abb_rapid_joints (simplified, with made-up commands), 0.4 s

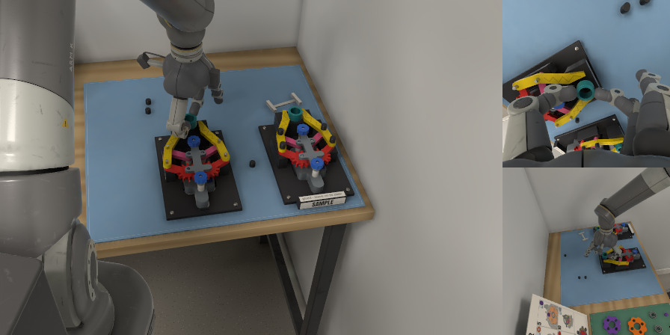R joints -14 39 -25 101 11 50 -26, 629 -45 868, 4 0 -100, 98 -17 4, 27, tips 0 -27 158, 30 95 176, 0 23 160, -30 97 176. Torso joints 734. Base. Camera -263 -258 1658, 70 6 -71, 14 -99 5
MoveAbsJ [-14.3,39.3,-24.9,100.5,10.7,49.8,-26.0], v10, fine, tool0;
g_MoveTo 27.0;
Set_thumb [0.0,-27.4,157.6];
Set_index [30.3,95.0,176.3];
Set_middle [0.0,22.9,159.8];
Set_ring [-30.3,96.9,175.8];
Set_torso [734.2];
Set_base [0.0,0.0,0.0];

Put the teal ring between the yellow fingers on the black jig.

MoveAbsJ [-14.2,40.4,-24.7,100.0,10.6,50.0,-25.8], v20, fine, tool0;
g_MoveTo 12.0;
Set_thumb [0.0,-23.2,156.2];
Set_index [30.3,94.9,176.4];
Set_middle [0.0,15.5,157.0];
Set_ring [-30.3,97.3,175.7];
Set_base [-0.1,0.0,0.0];
